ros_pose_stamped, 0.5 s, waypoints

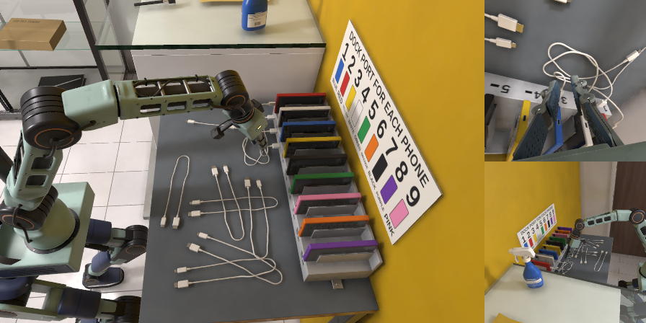R 640 153 72, 32 25 -91, -62 78 0, 22. Base. Camera 502 -477 802, 9 61 -79, 99 -10 4
pose: {position: {x: 0.6402, y: 0.1533, z: 0.0725}, orientation: {x: -0.321, y: 0.924, z: 0.067, w: 0.198}}
gripper: {position: 0.0220}
base: {forward: 0.0000, left: 0.0000, turn_left: 0.000}

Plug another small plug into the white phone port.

pose: {position: {x: 0.6334, y: 0.0836, z: 0.0625}, orientation: {x: -0.570, y: 0.789, z: 0.133, w: 0.184}}
base: {forward: 0.0000, left: 0.0001, turn_left: 0.000}
